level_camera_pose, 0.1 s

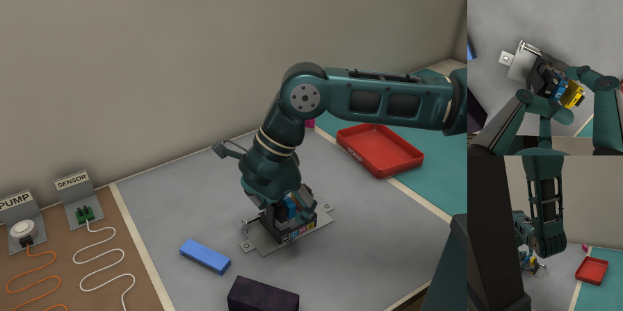R 41 474 487, 11 96 25, 87 -21 44, 60, tips 0 30 106, 37 21 153, -37 21 153. Base. Camera 541, -4 59 81, 100 7 0
R510618372511596525587479544060t500500500i500500500m500500500 B500500500

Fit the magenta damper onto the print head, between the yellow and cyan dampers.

R511614372511596525587479544060i500500499
